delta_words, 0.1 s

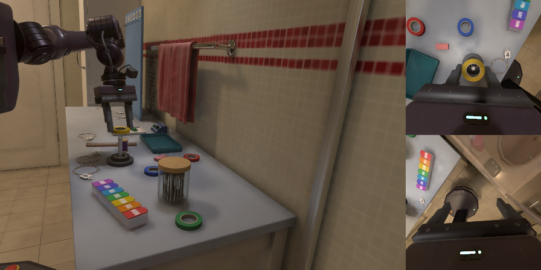R -298 72 312, 0 100 0, -27 0 -96, 110. L -229 203 765, 19 97 -18, -68 0 -73, 53. Base. Camera 316, 2 26 96, 100 -8 0

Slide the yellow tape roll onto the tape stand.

R right 0 tipaway 0 L down 1 tipaway 0 close 9 B500500500
